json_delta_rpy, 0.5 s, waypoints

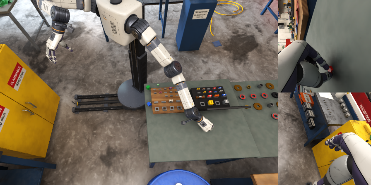R 521 18 1380, 0 0 -100, 100 0 0, 96, tips 15 -12 123, 21 106 124, 4 106 125, -13 107 122, -28 104 102. L 100 901 896, -60 24 -76, -37 -93 0, 0, tips 14 -37 125, 16 -56 125, 7 -43 74, -10 -40 66, -21 -39 59. Base. Camera 674 793 2019, -35 -36 -86, -67 74 -4

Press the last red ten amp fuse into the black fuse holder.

{"right": {"position": {"x": -0.4, "y": 0.0, "z": 0.1}}, "left": {"position": {"x": 9.4, "y": -14.9, "z": -3.6}, "rotation": {"roll": 0.2, "pitch": -0.4, "yaw": 3.8}, "thumb": {"thumb_x": 0.4, "thumb_y": -0.9, "thumb_z": -0.1}, "index": {"index_x": -0.1, "index_y": 0.3, "index_z": 0.0}, "ring": {"ring_x": -0.1, "ring_y": -0.1, "ring_z": 0.4}, "little": {"little_x": 0.3, "little_y": 0.0, "little_z": 0.1}}, "base": {"forward": 0.0, "left": 0.1, "turn_left": 0.0}}
